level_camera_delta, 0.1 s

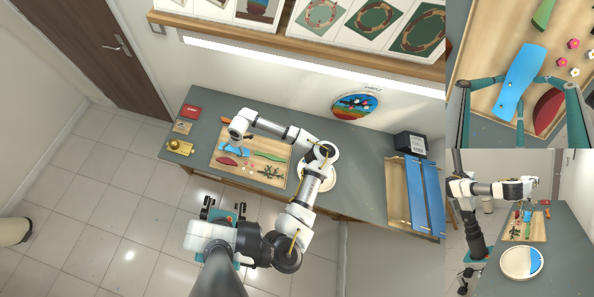R 67 926 344, 0 100 0, -36 0 -93, 68, tips 0 -43 199, 33 22 199, -32 20 199. Base. Camera 944, 0 93 36, 100 0 0

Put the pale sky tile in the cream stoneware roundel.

R500490500500500500485t500506499i497495499m501497499
